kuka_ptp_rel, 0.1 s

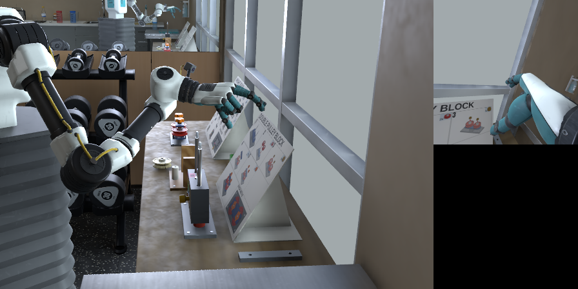R joints 3 36 118 -30 -82 84, 452 -494 344, 56 -41 -72, 16 -80 58, 96, tips 15 -12 123, 23 106 124, 6 106 125, -10 40 66, -21 39 60. Torso joints 447. Base. Camera -461 -1392 661, 64 71 -30, 74 -67 2

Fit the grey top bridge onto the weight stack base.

PTP_REL {A1 0.05, A2 -0.09, A3 -0.01, A4 -0.06, A5 0.01, A6 -0.09}
SET_base({forward -4.5, left -17.6, turn_left 1.43})
